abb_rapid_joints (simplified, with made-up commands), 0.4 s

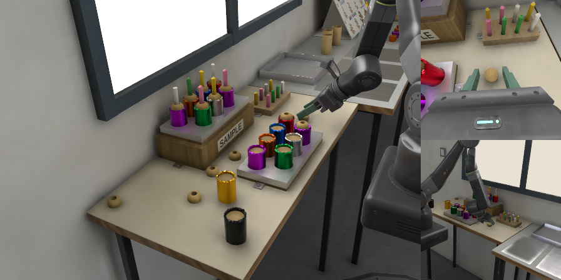R joints 52 46 111 107 38 -150, 434 -236 34, 75 -1 -66, -1 -100 0, 52. Torso joints 424. Base. Camera 60 863 607, 48 -72 -50, -85 -52 -7
MoveAbsJ [51.9,46.1,111.1,106.5,37.6,-150.3], v10, fine, tool0;
g_MoveTo 52.2;
Set_torso [424.2];
Set_base [0.0,0.0,0.0];

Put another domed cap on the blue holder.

MoveAbsJ [52.9,47.0,111.4,107.9,39.7,-152.9], v20, fine, tool0;
Set_base [0.0,0.1,0.0];
